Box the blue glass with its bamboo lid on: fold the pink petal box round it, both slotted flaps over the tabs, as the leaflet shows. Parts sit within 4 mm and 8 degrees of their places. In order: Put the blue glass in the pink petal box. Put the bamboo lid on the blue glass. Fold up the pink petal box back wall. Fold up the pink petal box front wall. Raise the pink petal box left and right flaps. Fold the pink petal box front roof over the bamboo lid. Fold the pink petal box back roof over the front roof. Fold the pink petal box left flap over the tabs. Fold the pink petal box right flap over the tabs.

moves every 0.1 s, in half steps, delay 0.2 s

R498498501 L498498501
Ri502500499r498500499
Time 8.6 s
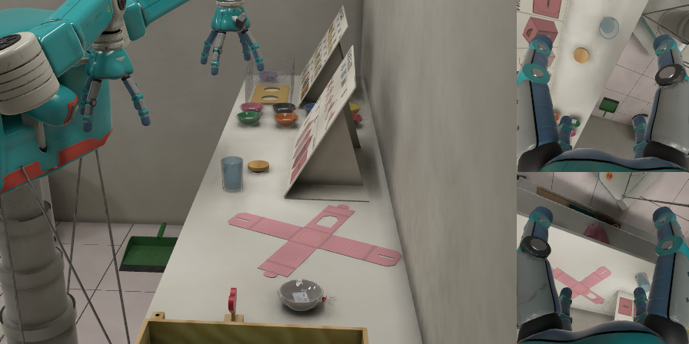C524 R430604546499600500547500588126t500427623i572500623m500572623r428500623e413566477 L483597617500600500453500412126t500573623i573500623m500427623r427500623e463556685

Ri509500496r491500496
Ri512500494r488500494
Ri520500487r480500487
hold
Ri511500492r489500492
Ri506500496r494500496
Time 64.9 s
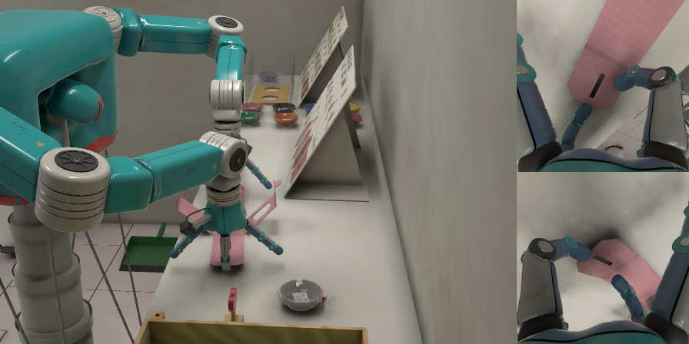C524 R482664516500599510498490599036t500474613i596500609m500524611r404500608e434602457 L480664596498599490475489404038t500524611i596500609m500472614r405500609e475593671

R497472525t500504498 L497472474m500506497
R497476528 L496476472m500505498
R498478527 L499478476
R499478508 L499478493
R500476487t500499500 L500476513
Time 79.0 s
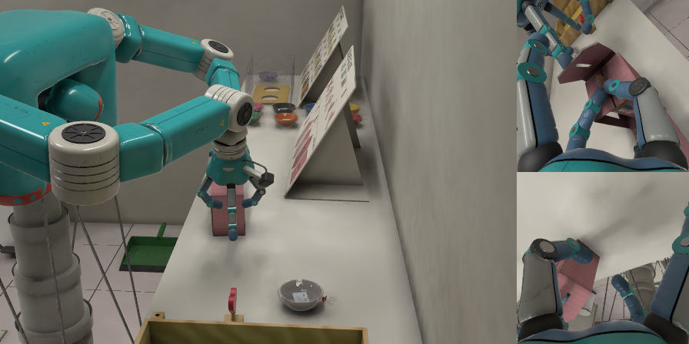C524 R485645529500597524400501496034t500477611i596500609m500524611r404500609e438594461 L483646559502537407400500498000t500510621i575500622m500499620r422500621e467610677

hold
R495502509502502499500
R494508518503502500500 L500498500
R495512519506502501500 L501498502
R498516517507500499500 L503498500
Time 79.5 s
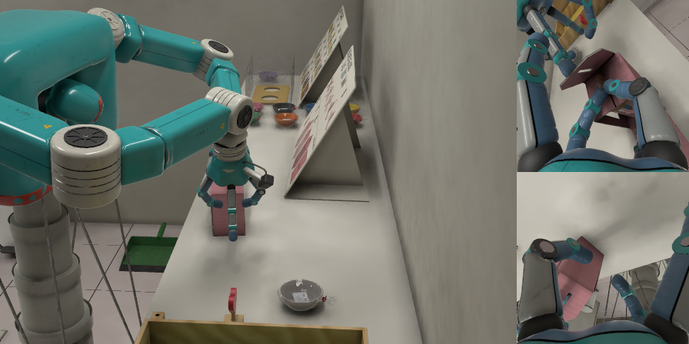C524 R485646531500596527400501497034t500477611i596500609m500524611r404500609e438595461 L483646559502537407400500498000t500510621i575500622m500499620r422500621e467610677

R498516514507500499500
R500516513507500499500r501500501
R499514511506500501500
R499512508506500501500
R499506506
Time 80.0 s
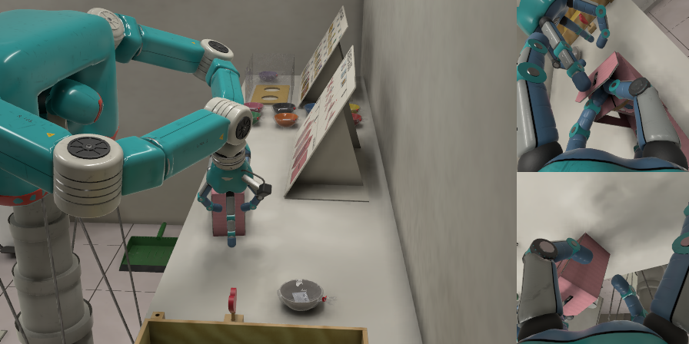C524 R484651535500595532400501497034t500477611i596500609m500524611r404500609e438599462 L483646559502537407400500498000t500510621i575500622m500499620r422500621e467610677

hold
hold
L498494501t500493496m500511493
L498492501t500497499m500504498
R497500500r501500500 Lt500501500m500499500
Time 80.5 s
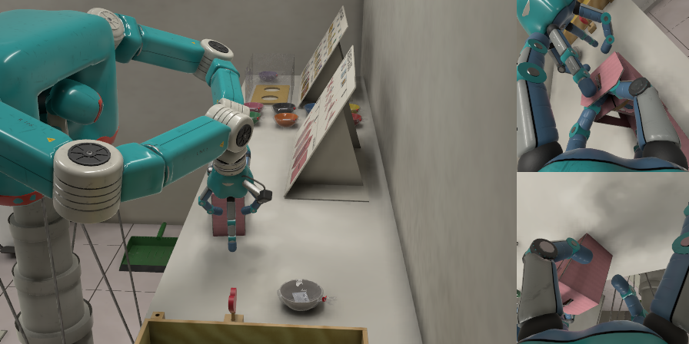C524 R485652536500594535400500497034t500476611i596500609m500524611r404500609e438601463 L483646559502537407400500497000t500510621i575500622m500499620r422500621e467610677

R497502500r501500500 Lt500502500m500498500
R498504501r502500501 L499496506
R498508501r503500501 L498496514
R497510500 L497496522i501500499m500498500r499500499
R498514497r503500501 L498496530
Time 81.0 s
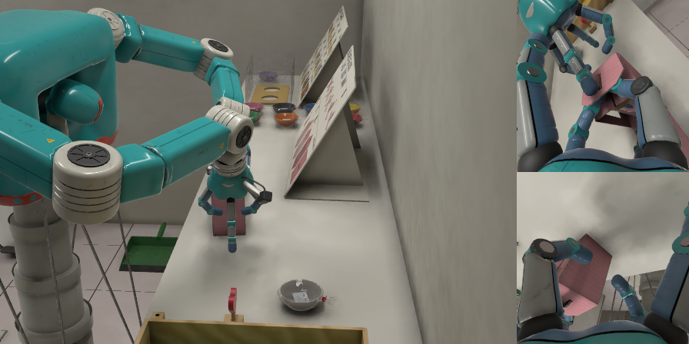C524 R485653536500593536400501497034t500476611i596500609m500524611r404500609e437602462 L483645560502537407400500497002t500513622i575500622m500497620r422500621e467609678

R499516498r503500501 L499494534
R499518498500500500500r503500501 L497492535i501500500r499500500
R499518498r503500501 L498488532i504500499m500497501r496500498
R498518497r503500500 L497486528t500499501i508500496m500494502r491500494
R498514497r503500500 L499482524i512500493m500494502r489500493
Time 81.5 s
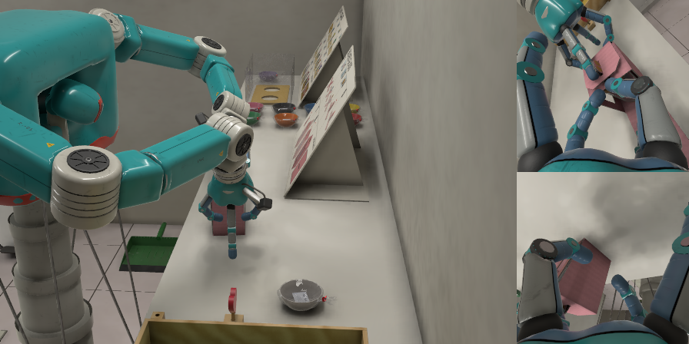C524 R484656536500593537400501498034t500476611i596500609m500524611r404500609e437604462 L483644569503537407400500497004t500513622i577500621m500495620r420500620e462609684

R499510498r501500499 L498482520t500500501i511500493m500495502r489500492
Rr501500498 L499486511i509500494r492500494
Rr501500499 Li507500495r494500495
Li506500496m500499500
Rr502500500 Li504500497m500499500
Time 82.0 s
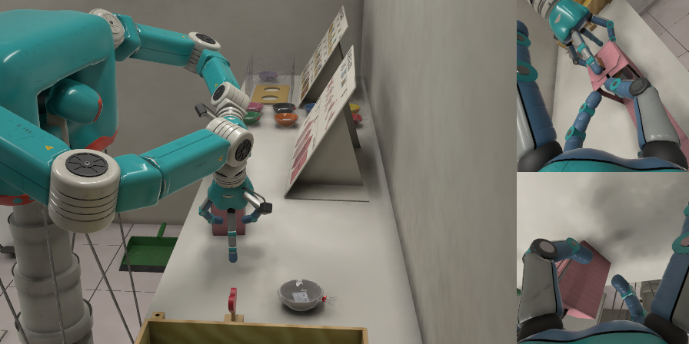C524 R485657537500592538400501497034t500476611i596500609m500524611r403500607e436605462 L483641573503537407400500497010t500512623i591500613m500488623r407500611e459607689

Li502500498
Li501500499r499500499
hold
Rr502500501
hold
L502498499
Rr503500503
Rr504500503
hold
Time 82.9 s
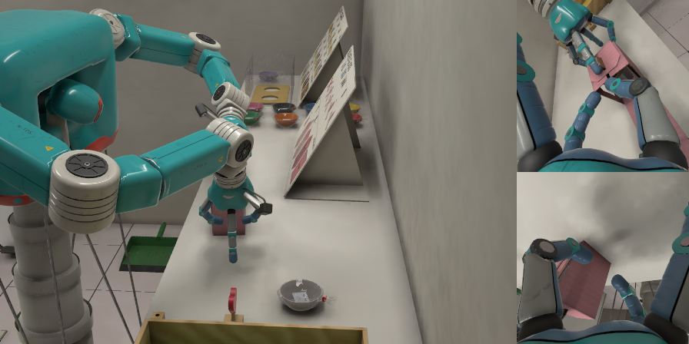C524 R485658537500592539400501497034t500476611i596500609m500524611r403500607e436605462 L483641573502537407400500497011t500512623i596500608m500488623r404500608e459607689

Rr505500504
R497498500r505500505 L497494515508500501500
R497486500493500501500r506500505 L497486541526500500500
R497474500490502500500e512470503 L497480564538500500500
R498466497490502500500r504500504e511468501 L494476576546500500500
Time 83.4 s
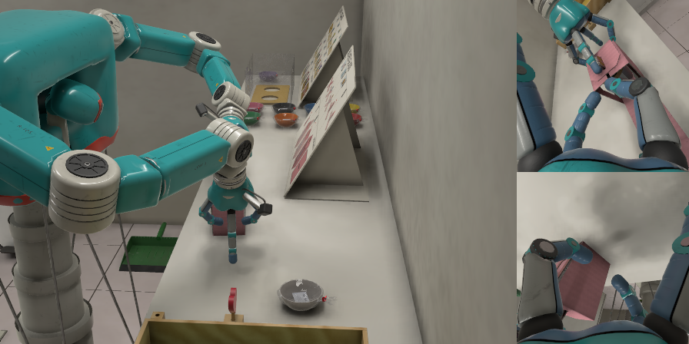C524 R485658536500593538400501497034t500476611i596500609m500524611r401500605e436605462 L483641574502539408400500498011t500512623i596500608m500487623r404500608e459605690

R499466483489500499500r502500502 L493480579548500500500
R499472463482500499500r499500499 L495488575548498500500
R498478446477500500500r498500499 L496500569548500500500
R500478439474500500500 L496508567548500500500
R499490447474500500500 L498512565548500500500
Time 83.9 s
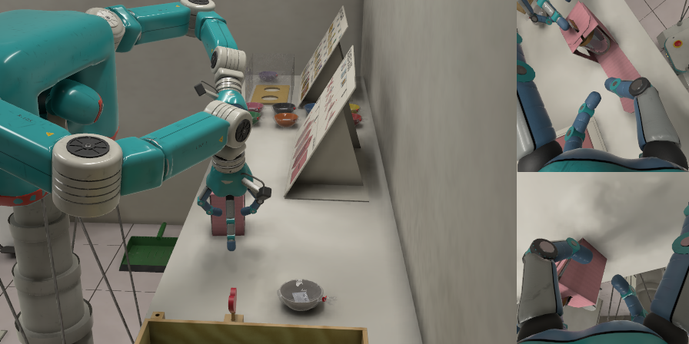C524 R484650530500597525400501498034t500476611i596500609m500524611r406500610e438596460 L481637596502575434400500497011t500512623i596500608m500487623r404500608e456580697

R498510466474500500500 L500514564548500500500
R499526486477500500500 L498518562550500502500
R500528500482500499500 L495522562551500500500e521490478
R499522508489500499500 L491528563554500501500
R497512512496500501500 L488532563560500501500
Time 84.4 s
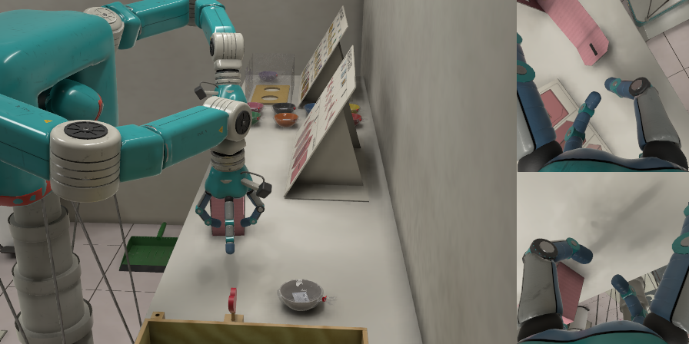C524 R485652520500600505400501498034t500476611i596500609m500524611r404500609e439593461 L481642613501595470400500497011t500512623i596500608m500487623r404500608e457576695

R499502511 L488540556561500500500
L488548540554500498500
L492552519541500501500
L496552501528500501500
R498498501 L498540494516500500500
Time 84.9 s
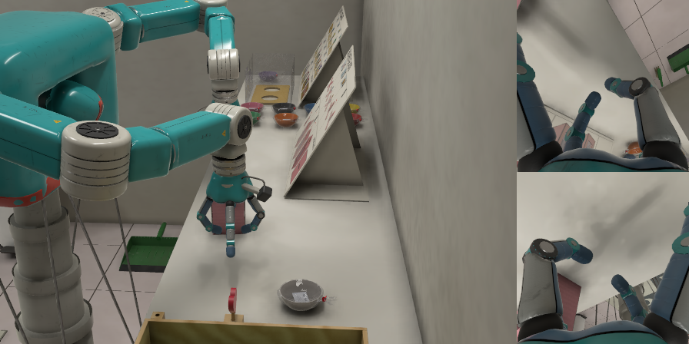C524 R485655522500600500400500498034t500476611i596500609m500524611r404500609e441594464 L478652629500598521400500497011t500512623i596500608m500487623r404500608e467580685

hold
L497502500502500499500
hold
hold
L499494486
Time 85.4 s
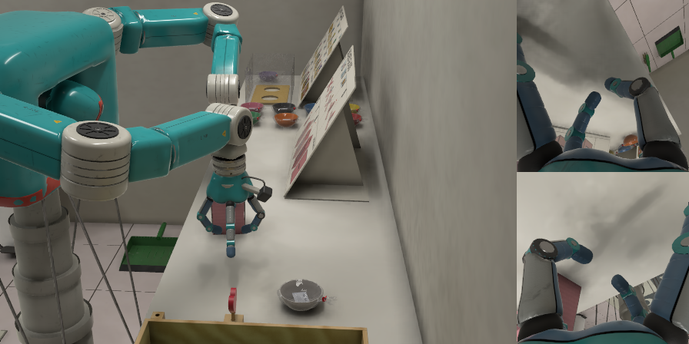C524 R485655522500600500400500498034t500476611i596500609m500524611r404500609e441594464 L478661629499594535400500497011t500512623i596500608m500487623r404500608e472586678

L499490476497500500500
L499478476496500501500
L498464481493500501500
L498456478490500500500
L498454471487500500500
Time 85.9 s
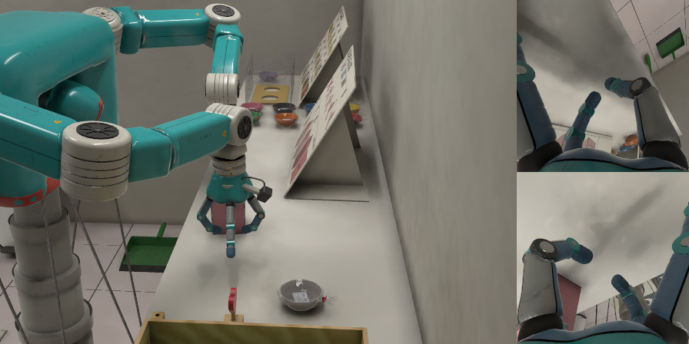C524 R485656522500600500400500498034t500476611i596500609m500524611r404500609e441594464 L478659625499594533400500497011t500512623i596500608m500487623r404500608e474586676

L499454463482500499500
L498456458479500499500
L498462453477500500500
L498468448477500500500
L499474444474500500500e504494492
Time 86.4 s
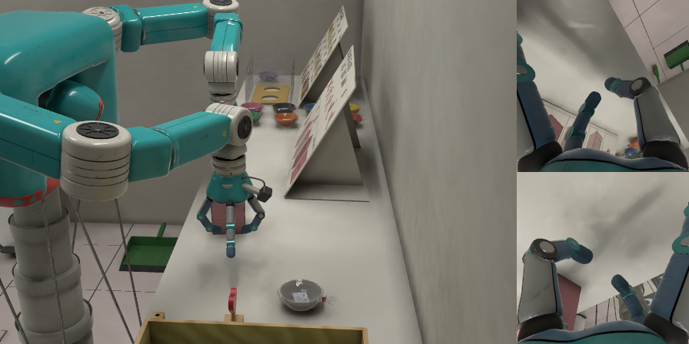C524 R485655522500600500400500498034t500476611i596500609m500524611r404500609e441594464 L478647616500598520400500497011t500512623i596500609m500487623r404500608e474581676

L498480443474500500500e505494491
L500488442476500499500e508508484
L499494440477500500500e510516480
L500500439479502499500
L497506441480502500500
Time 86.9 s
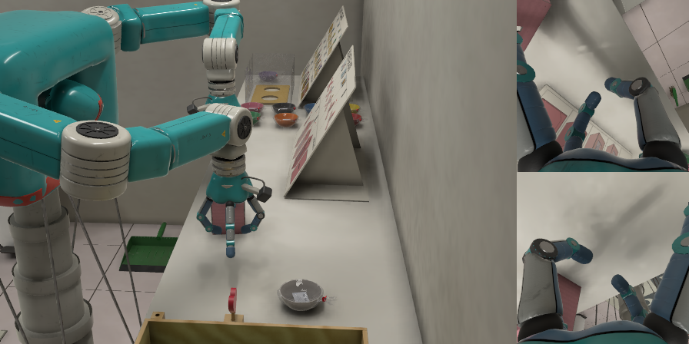C524 R485656522500600500400500498034t500476611i596500609m500524611r404500609e441594465 L478642601500600498400500497011t500512623i596500609m500487623r404500608e475580673

L498508446482500499500
L498510453484500500500
L499512460484500500500
L500510467487500500500
L500504480
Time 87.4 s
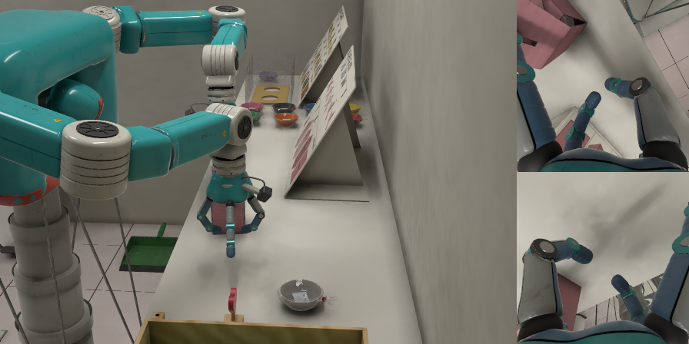C524 R485655522500600500400500498034t500476611i596500609m500524611r404500609e441594465 L479644585501598480400500497011t500512623i596500609m500487623r404500608e478586667

L498500494497500500500
L497498500
hold
hold
hold
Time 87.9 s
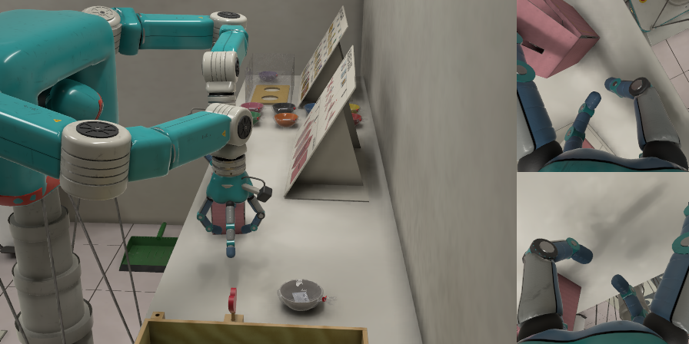C524 R485655522500600500400500498034t500476611i596500609m500524611r404500609e441594465 L479646580501597474400500497011t500512623i596500609m500487623r404500608e479589665

hold
L497498502
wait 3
L495504494497498500500
L494512489494496499500
L496514488494496499500
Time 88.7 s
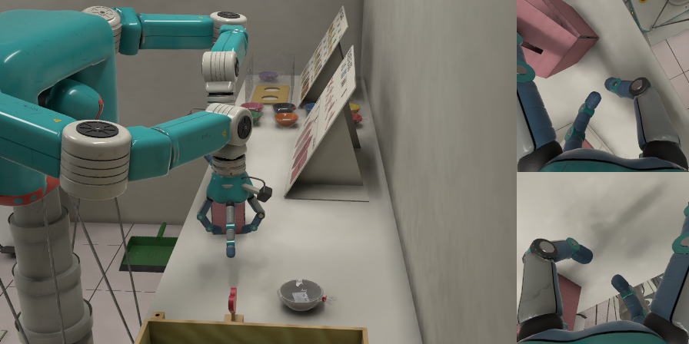C524 R485655522500600500400500498034t500476611i596500609m500524611r404500609e441594465 L479646580501597474400500497011t500512623i596500609m500487623r404500608e478589665

L499512488494498499500
L498512491494500499500
L499514493494500499500
L499514493494500499500
L499512496494500499500
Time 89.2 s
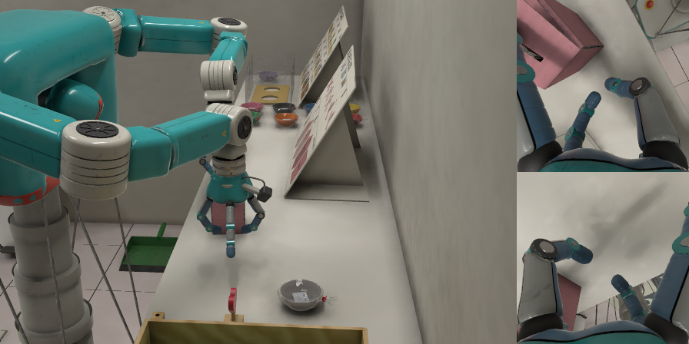C524 R485655522500600500400500498034t500476611i596500609m500524611r404500609e441594465 L478650577502595469400500495011t500512623i596500608m500487623r404500608e478592665

L499512498
L498512501
L498512501
L498514501
L498514501498500501500
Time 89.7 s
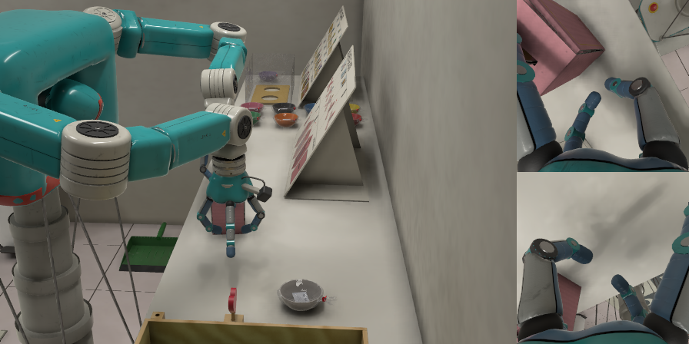C524 R485655522500600500400500498034t500476611i596500609m500524611r404500609e441594465 L478654576502594466400500495011t500512623i597500608m500487623r404500608e477596665

L498514501i497500503
Rr499500499 L500516503
L500516503502500499500i495500505
L498512501i494500506
Li493500507
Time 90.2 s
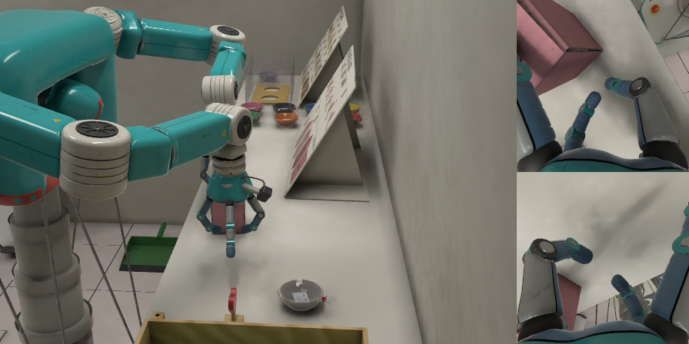C524 R485655522500600500400500498034t500476611i596500609m500524611r404500609e440594465 L478658576502593463400501495011t500512623i603500602m500487623r404500608e476599667

hold
Li489500511
Li488500511
Li489500510
R499496498t500496500m500504500 L498502501t500505500i488500511m500495500
R500494490t500491503m500513506 L498492501t500513500i487500511m500487500
R498490481t500486509m500520512 L498482501t500520500i487500512m500479500
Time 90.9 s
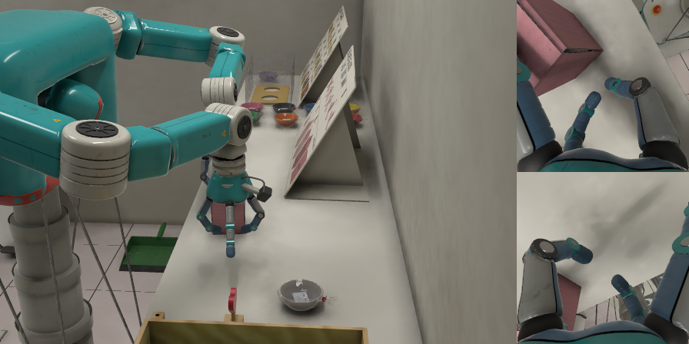C524 R485655522500600500400500498034t500476611i596500609m500524611r404500609e440594465 L478658576503593462400501495011t500512623i602500603m500487623r404500608e476599667

R498486478t500477511m500520510 L498476501t500525500i487500511m500474500
R498478478499500498500t500481508m500517506 L498472501t500526500i487500510m500472500
R499462476494500499500 L498470504500500500500t500519500i489500508m500479500
R499444470490500500500 L497468510494500499500i492500505
R498430468487500500500 L497464525483500501500i506500496
